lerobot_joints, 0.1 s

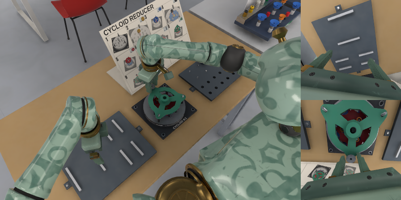R joints 87 -6 -69 66 116 -131 -95, 519 70 90, 0 0 -100, -50 87 0, 35. L joints 106 80 -91 130 -124 114 85, 376 347 116, 1 0 -100, 96 -29 1, 110. Torso joints 272. Base. Camera 66 308 754, 50 -25 -83, -48 -88 -2
{"right_j1.pos": 87.0, "right_j2.pos": -6.4, "right_j3.pos": -69.4, "right_j4.pos": 66.1, "right_j5.pos": 116.3, "right_j6.pos": -131.4, "right_j7.pos": -94.6, "right_grip.pos": 32, "left_j1.pos": 106.2, "left_j2.pos": 80.4, "left_j3.pos": -91.2, "left_j4.pos": 129.6, "left_j5.pos": -124.1, "left_j6.pos": 113.5, "left_j7.pos": 84.8, "left_grip.pos": 100, "t1.pos": 271.6, "forward.pos": 0.0, "left.pos": 0.0, "turn_left.pos": 0.0}

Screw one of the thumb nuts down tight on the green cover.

{"right_j1.pos": 85.2, "right_j2.pos": -7.4, "right_j3.pos": -66.4, "right_j4.pos": 65.9, "right_j5.pos": 115.2, "right_j6.pos": -134.8, "right_j7.pos": -113.4, "right_grip.pos": 23, "left_j1.pos": 106.2, "left_j2.pos": 80.4, "left_j3.pos": -91.2, "left_j4.pos": 129.5, "left_j5.pos": -124.1, "left_j6.pos": 113.5, "left_j7.pos": 84.8, "left_grip.pos": 100, "t1.pos": 271.6, "forward.pos": 0.1, "left.pos": 0.2, "turn_left.pos": 0.0}
